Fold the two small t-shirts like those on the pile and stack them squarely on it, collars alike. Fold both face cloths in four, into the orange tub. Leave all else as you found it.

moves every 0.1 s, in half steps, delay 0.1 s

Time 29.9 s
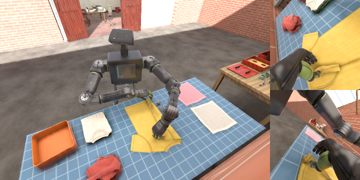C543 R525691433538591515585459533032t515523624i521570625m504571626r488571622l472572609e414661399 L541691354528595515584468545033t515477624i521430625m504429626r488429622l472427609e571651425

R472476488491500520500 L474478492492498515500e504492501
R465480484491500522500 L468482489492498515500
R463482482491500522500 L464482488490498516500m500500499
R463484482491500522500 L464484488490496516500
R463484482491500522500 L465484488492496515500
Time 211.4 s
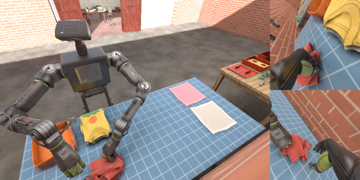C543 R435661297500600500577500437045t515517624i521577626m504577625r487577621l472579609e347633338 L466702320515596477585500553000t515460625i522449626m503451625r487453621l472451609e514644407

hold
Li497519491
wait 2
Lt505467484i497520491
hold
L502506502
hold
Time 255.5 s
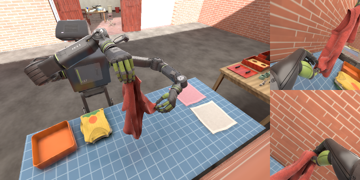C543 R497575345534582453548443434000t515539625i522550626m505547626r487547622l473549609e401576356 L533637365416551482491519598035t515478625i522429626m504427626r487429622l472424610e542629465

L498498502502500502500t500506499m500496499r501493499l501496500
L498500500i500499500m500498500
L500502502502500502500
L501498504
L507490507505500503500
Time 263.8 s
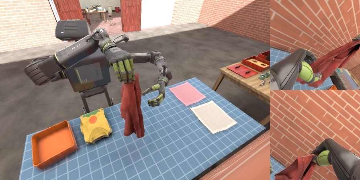C543 R497575345534582453548442434000t515539625i522550626m505547626r487547622l473549609e401576356 L516618363412517457456500590046t515484624i521423625m504423625r488422621l473420610e541623480

L465498486500492498500
L463498484500492498500
L461498482500490500500
L460498480500490500500
L460498480500492500500
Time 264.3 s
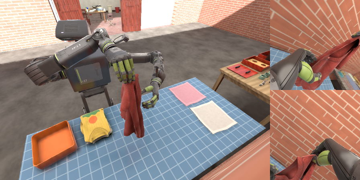C543 R497575345534582453548442434000t515539625i522550626m505547626r487547622l473549609e401576356 L507618358416517449448500586046t515484624i521423625m504423625r488422621l473420610e542622477

Re498500500 L462500480500492500500e505478479
L466500481500492500500
L471500483500492500500
L473500486500494500500
L485498492e504496487
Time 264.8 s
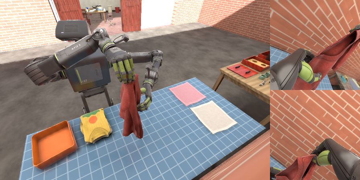C543 R497575345534582453548442434000t515539625i522550626m505547626r487547622l473549609e401576357 L498618352419517444443500582046t515484624i521423625m504423625r488422621l473420610e543618472

Le501496496
L498500500
hold
hold
hold
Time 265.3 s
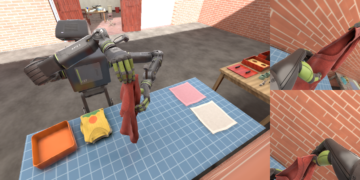C543 R497575345534582453548443434000t515539625i522550626m505547626r487547622l473549609e401576356 L497617352420517443442500581046t515484624i521423625m504423625r488422621l473420610e543617471

hold
hold
hold
hold
hold
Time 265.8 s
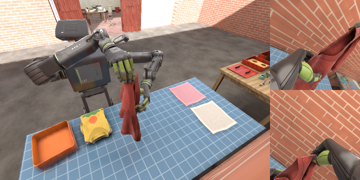C543 R497575345534582453548442434000t515539625i522550626m505547626r487547622l473549609e401576356 L497617352420517443442500581046t515484624i521423625m504423625r488422621l473420610e543617471

hold
hold
hold
hold
hold
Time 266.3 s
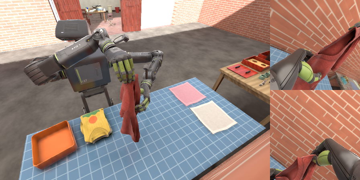C543 R497575345534582453548442434000t515539625i522550626m505547626r487547622l473549609e401576356 L497617352420517443442500581046t515484624i521423625m504423625r488422621l473420610e543617471

hold
hold
hold
hold
hold
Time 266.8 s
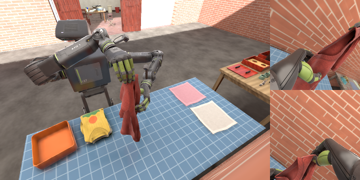C543 R497575345534582453548442434000t515539625i522550626m505547626r487547622l473549609e401576356 L497617352420517443442500581046t515484624i521423625m504423625r488422621l473420610e543617471

hold
hold
hold
hold
hold
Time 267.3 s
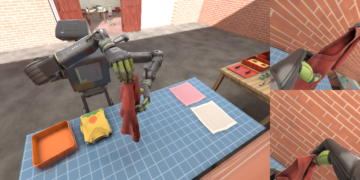C543 R497575345534582453548442434000t515539625i522550626m505547626r487547622l473549609e401576356 L497617352420517443442500581046t515484624i521423625m504423625r488422621l473420610e543617471

hold
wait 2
Lt500498500i500502500m500502500r500502500
L496500499t500495500i500505500m500504500r500504500l500503500
Lr500504500
L496502499t500496500i500505500m500504500r500504500l500503500
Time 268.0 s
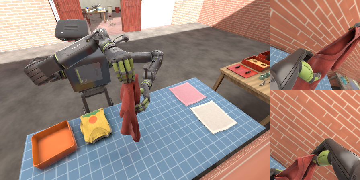C543 R497575345534582453548442434000t515539625i522550626m505547626r487547622l473549609e401576356 L497617351420517443442500581038t515480624i521427625m504426625r488425621l473423610e543617471

L496502499t500497500i500505500m500504500r500504500l500503500
L496500499t500497500i500505500m500504500r500504500l500503500
L498500498i500505500m500504500r500504500l499503500
L498500498t500497500i500505500m500504500r500504500l499504500
Li500505500m500504500r500504500l500504500
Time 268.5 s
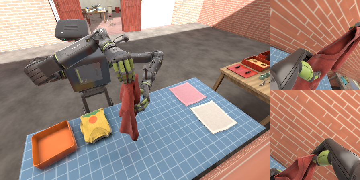C543 R497575345534582453548442434000t515539625i522550626m505547626r487547622l473549609e401576356 L497618351420517443442500581028t515476624i521435625m504432625r488432621l472427610e543617470

Lt500497501i500505500m500504501r500504500l500505500
Lt500497501i500505500m500504501r500504500l500505500
Lt500496500i500505500m500505500r500504500l500505500
Lt500494500i500506500m500506500r500504500l500506500
Lt500494500i500506500m500506500r500504500l500506500
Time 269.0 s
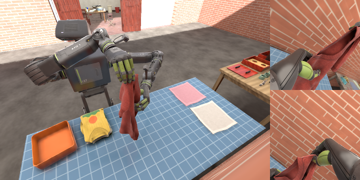C543 R497575345534582453548443434000t515539625i522550626m505547626r487547622l473549609e401576356 L497617351420517443442500581015t515471625i521442626m504439625r488438621l472435610e543617470

Lt500495500i500506500m500505500r500504500l500506500
Lt500494500i500507500m500506500r500504500l500506500
Lt500494500i500507499m500506500r500504500l500506500
Lt500493499i500507498m500506499r500504500l500506500
Lt500493499m500507499r500504500l500506500
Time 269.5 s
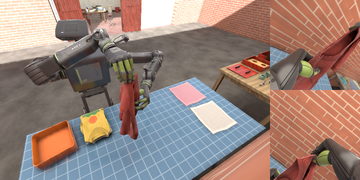C543 R497575345534582453548443434000t515539625i522550626m505547626r487547622l473549609e401576356 L497617351420517443442500581005t515467626i522448626m504447626r488444621l472445610e543617470

Lt500490497i499506498m500503498r500509500l500506499
Lt501477492i498512495m501506496
Lt503466486i497518492m501509495
Lt504463484i497521491m501511495l500501500
hold
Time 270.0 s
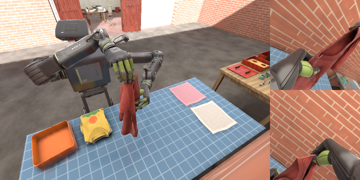C543 R497575345534582453548443434000t515539625i522550626m505547626r487547622l473549609e401576356 L497617351420517443442500581002t516465625i522448626m503448626r488452622l472451609e543617470

hold
Lt504464483
hold
hold
hold
